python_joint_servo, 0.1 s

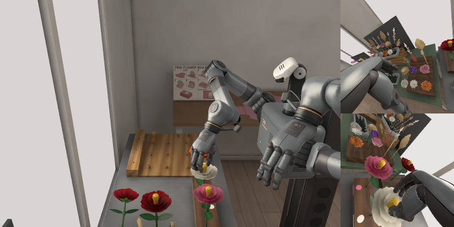R joints 119 43 -88 121 82 -54 70, 435 160 262, 0 0 -100, 74 68 0, 34, tips 17 22 124, 26 72 125, 6 73 125, -13 42 63. L joints 106 135 -58 103 -84 107 -155, 299 478 472, 1 0 -100, -82 -58 -1, 96, tips 17 13 122, 29 -106 123, 6 -107 125, -18 -107 121. Torso joints 583. Base. Camera 594 1067 910, -3 -91 -42, -100 4 -1
right.servo_j([2.078, 0.747, -1.532, 2.104, 1.427, -0.943, 1.226])
right.gripper.move(0.034)
right.move_thumb(0.017, 0.022, 0.124)
right.move_index(0.026, 0.072, 0.125)
right.move_middle(0.006, 0.073, 0.125)
right.move_ring(-0.013, 0.042, 0.063)
left.servo_j([1.854, 2.364, -1.005, 1.802, -1.473, 1.866, -2.702])
left.gripper.move(0.096)
left.move_thumb(0.017, 0.013, 0.122)
left.move_index(0.029, -0.106, 0.123)
left.move_middle(0.006, -0.107, 0.125)
left.move_ring(-0.018, -0.107, 0.121)
torso.move(0.583)
base.move(0.000, 0.000, 0.000)

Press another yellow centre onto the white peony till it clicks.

right.servo_j([2.080, 0.755, -1.524, 2.107, 1.439, -0.948, 1.217])
right.gripper.move(0.038)
right.move_thumb(0.017, 0.021, 0.124)
right.move_index(0.026, 0.071, 0.125)
right.move_middle(0.006, 0.074, 0.125)
right.move_ring(-0.013, 0.041, 0.067)
left.servo_j([1.855, 2.365, -1.005, 1.803, -1.473, 1.866, -2.702])
